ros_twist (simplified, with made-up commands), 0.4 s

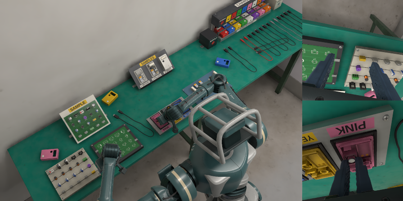R 443 -17 41, 50 0 -87, 0 100 0, 11. L 344 392 133, 22 14 -97, -1 99 14, 60. Base. Camera -282 543 1474, 49 -33 -81, -60 -80 -3

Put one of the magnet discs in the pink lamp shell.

right_twist: {linear: {x: 0.000, y: -0.001, z: 0.001}, angular: {x: 0.00, y: 0.00, z: 0.00}}
right_gripper: {position: 0.026}
left_twist: {linear: {x: 0.000, y: 0.000, z: 0.000}, angular: {x: 0.00, y: 0.00, z: 0.00}}
left_gripper: {position: 0.060}
cmd_vel: {linear: {x: 0.000, y: 0.000}, angular: {z: 0.000}}
